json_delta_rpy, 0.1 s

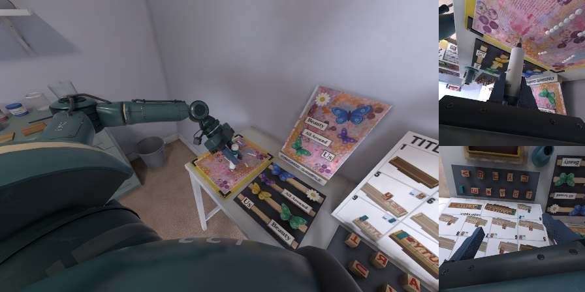R 398 -286 269, 0 0 -100, 0 100 0, 110. L 431 175 100, 5 -71 -70, 100 7 0, 23. Base. Camera 100 44 486, 62 39 -68, 53 -85 0

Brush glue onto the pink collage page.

{"left": {"position": {"x": -1.0, "y": -1.8, "z": -4.5}, "grip": 0.12}}
